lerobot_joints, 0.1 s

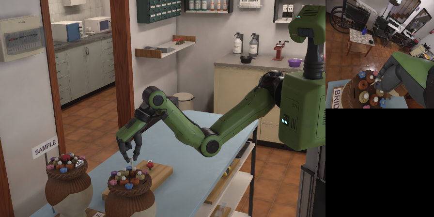R joints 55 -1 87 -106 -3, 663 -143 1139, -2 -2 -100, 100 6 -3, 3, tips 15 33 125, 17 56 126, 6 45 62, -11 43 56. Torso joints 762. Base. Camera 979 1012 1734, -33 -88 -33, -93 36 -3
{"j1.pos": 54.8, "j2.pos": -1.2, "j3.pos": 86.5, "j4.pos": -105.8, "j5.pos": -3.4, "grip.pos": 3, "thumb_x.pos": 15.4, "thumb_y.pos": 33.2, "thumb_z.pos": 124.6, "index_x.pos": 16.8, "index_y.pos": 56.4, "index_z.pos": 125.8, "middle_x.pos": 6.3, "middle_y.pos": 45.1, "middle_z.pos": 62.3, "ring_x.pos": -10.7, "ring_y.pos": 43.3, "ring_z.pos": 55.8, "t1.pos": 761.6, "forward.pos": 0.0, "left.pos": 0.0, "turn_left.pos": 0.0}

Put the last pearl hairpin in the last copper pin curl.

{"j1.pos": 53.8, "j2.pos": -1.6, "j3.pos": 86.7, "j4.pos": -105.0, "j5.pos": -3.2, "grip.pos": 0, "thumb_x.pos": 17.7, "thumb_y.pos": 45.1, "thumb_z.pos": 121.3, "index_x.pos": 18.0, "index_y.pos": 45.3, "index_z.pos": 121.7, "middle_x.pos": 6.2, "middle_y.pos": 45.1, "middle_z.pos": 62.2, "ring_x.pos": -10.7, "ring_y.pos": 43.3, "ring_z.pos": 55.8, "t1.pos": 761.7, "forward.pos": 0.0, "left.pos": 0.0, "turn_left.pos": 0.0}
